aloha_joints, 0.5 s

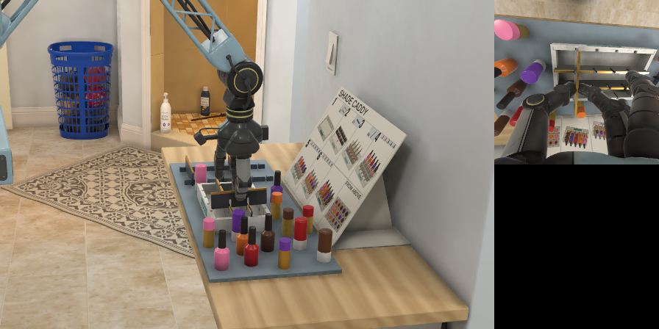R joints 41 37 30 111 -20 36 -83, 664 -166 98, 6 9 -99, 14 99 10, 0, tips 0 -12 175, 30 95 176, 0 10 178, -30 95 176. Torso joints 547. Camera 105 -1649 738, 34 88 -34, 94 -35 4
[0.718, 0.645, 0.517, 1.929, -0.341, 0.626, -1.448, 0.00, 0.000, -0.012, 0.175, 0.030, 0.095, 0.176, 0.000, 0.010, 0.178, -0.030, 0.095, 0.176, 0.547]

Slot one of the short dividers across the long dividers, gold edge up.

[0.712, 0.657, 0.507, 1.937, -0.350, 0.606, -1.442, 0.00, 0.000, -0.001, 0.171, 0.030, 0.095, 0.176, 0.000, -0.008, 0.170, -0.030, 0.095, 0.176, 0.547]
